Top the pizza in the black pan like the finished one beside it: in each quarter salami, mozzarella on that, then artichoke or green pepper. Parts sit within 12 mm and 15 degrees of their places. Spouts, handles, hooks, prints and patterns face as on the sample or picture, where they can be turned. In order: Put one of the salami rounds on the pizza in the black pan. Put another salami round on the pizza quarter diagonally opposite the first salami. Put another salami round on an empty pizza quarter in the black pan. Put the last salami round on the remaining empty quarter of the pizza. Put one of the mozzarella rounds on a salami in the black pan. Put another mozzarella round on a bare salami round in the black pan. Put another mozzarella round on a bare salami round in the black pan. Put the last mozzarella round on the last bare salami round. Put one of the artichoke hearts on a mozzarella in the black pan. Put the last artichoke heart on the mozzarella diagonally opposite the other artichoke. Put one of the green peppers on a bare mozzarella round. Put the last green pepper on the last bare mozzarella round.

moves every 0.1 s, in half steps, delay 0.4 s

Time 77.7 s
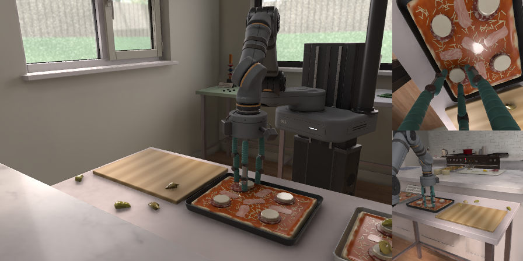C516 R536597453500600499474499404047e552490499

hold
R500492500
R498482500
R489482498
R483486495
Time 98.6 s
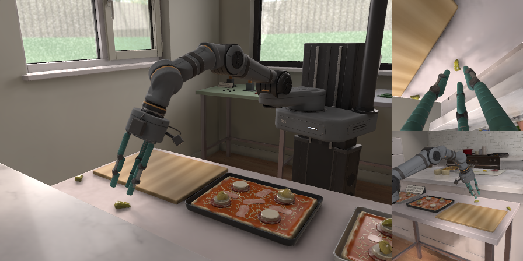C516 R454590435462590481569514429042e523516491

R484540491500496500500
R487534494
R491520496
R493510497
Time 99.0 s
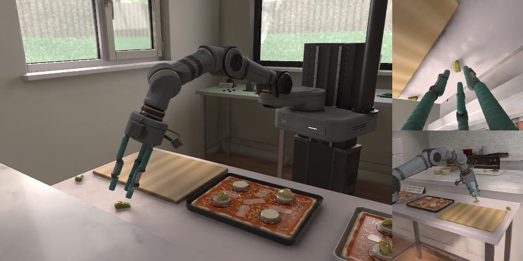C516 R452594434462590480571514431041e522519490

R495508497
R497506496
hold
hold
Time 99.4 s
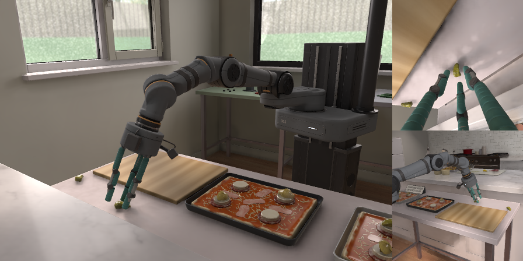C516 R450600433462590480571514431041e520525488

R498502498500500500480
hold
hold
hold
hold
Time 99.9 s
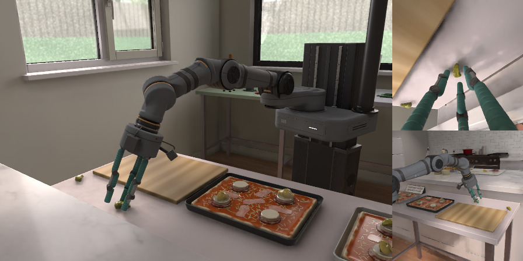C516 R450600433462590480571515431042e520526488

hold
R500500500
hold
R500500500498500500495
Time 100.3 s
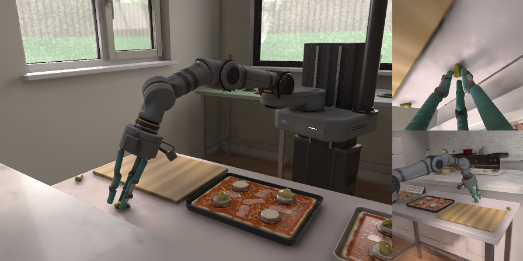C516 R450600433462590480571515431025e520527488

hold
R500500502500500500500
hold
hold
hold
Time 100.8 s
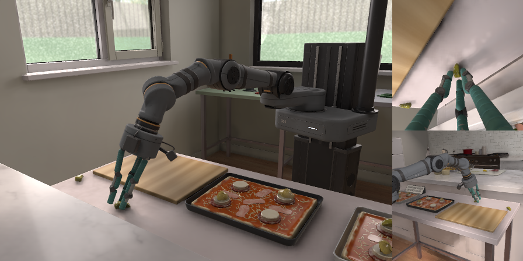C516 R450601433462590479571514431024e520526488

hold
R500484500
R504464497500502500500
R522446496499512496500
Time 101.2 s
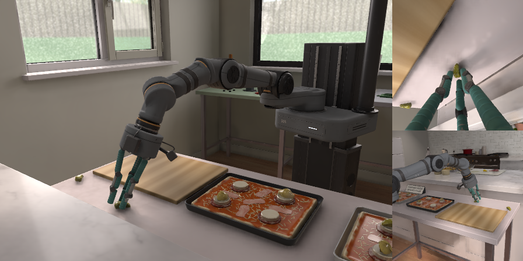C516 R450601433462590479571514431024e520526488

R545442491499524492500
R574454484496538491500e541454482
R598474479495550487500
R608484479495556485500
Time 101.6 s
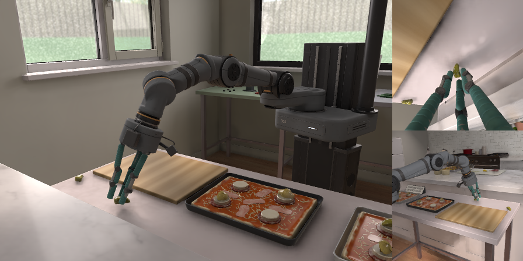C516 R451594433462590480569513429024e522522488

R612486479495558485500
R614488476495558487500
R612490477498560488500
R610492479500560490500
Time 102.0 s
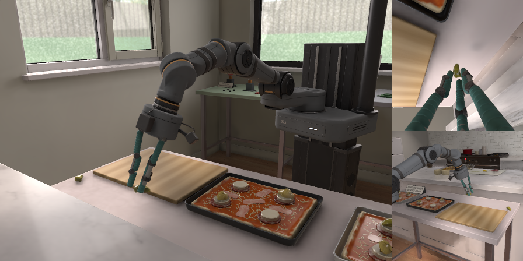C516 R467587429465593487547506412024e529515485

R610494477499560492500
R612498477499560494500
R612500479501560494500
R610502477501560496500
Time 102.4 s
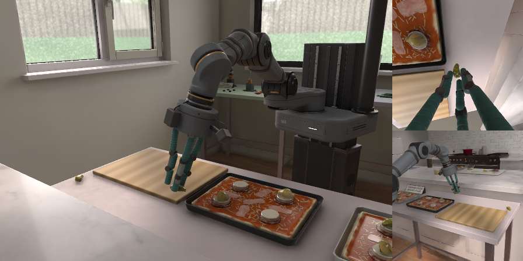C516 R494584424471596499500499400024e544508475

R608504477502560500500
R608504477505558503500
R606506478505556503500
R594508480502550502500
